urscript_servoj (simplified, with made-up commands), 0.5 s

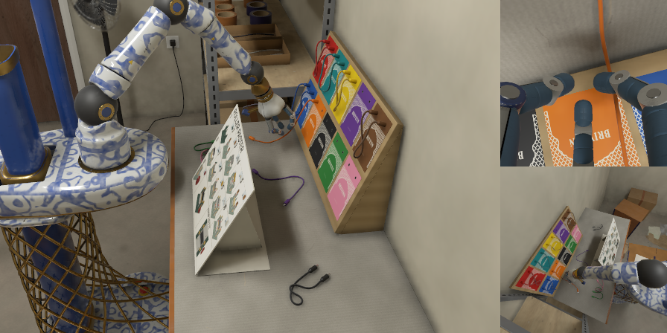R joints -37 46 -19 98 38 13 -57, 621 215 83, 45 11 -89, 58 72 38, 21, tips 0 -18 146, 16 9 147, -16 9 146. Torso joints 584. Base. Camera 323 -1252 963, 10 81 -57, 99 -13 -1
servoj([-0.6421, 0.7991, -0.3353, 1.7169, 0.6660, 0.2248, -0.9960])
rq_move(217)
set_thumb([0.000, -0.018, 0.146])
set_index([0.016, 0.009, 0.147])
set_middle([-0.016, 0.009, 0.146])
set_torso([0.584])
set_base([0.000, 0.000, 0.0000])

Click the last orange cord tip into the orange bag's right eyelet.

servoj([-0.5456, 0.8863, -0.3120, 1.5601, 0.7572, 0.6594, -0.1192])
set_thumb([0.000, -0.019, 0.146])
set_index([0.016, 0.009, 0.146])
set_middle([-0.015, 0.008, 0.146])
set_base([0.000, 0.000, 0.0001])
